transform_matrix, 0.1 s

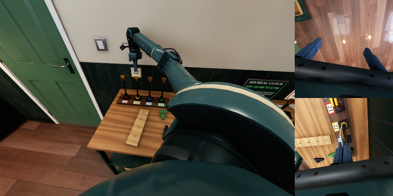R 538 -541 278, 1 1 -100, 49 -87 -1, 1. L 291 439 285, 0 0 -100, -12 99 0, 110. Base. Head -53 40. Camera 81 -68 570, 46 -61 -64, -80 -60 0
right matrix: 0.874 0.486 0.006 0.538 0.486 -0.874 0.009 -0.541 0.010 -0.005 -1.000 0.278; gripper: 0.001
left matrix: -0.993 -0.119 0.004 0.291 -0.119 0.993 0.004 0.439 -0.004 0.003 -1.000 0.285; gripper: 0.110
base: 0.000 0.000 0.000
head: -0.924 0.699

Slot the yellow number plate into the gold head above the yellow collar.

right matrix: 0.874 0.485 0.007 0.537 0.485 -0.874 0.009 -0.540 0.011 -0.004 -1.000 0.269; gripper: 0.000
left matrix: -0.993 -0.119 0.004 0.291 -0.119 0.993 0.004 0.438 -0.004 0.003 -1.000 0.285
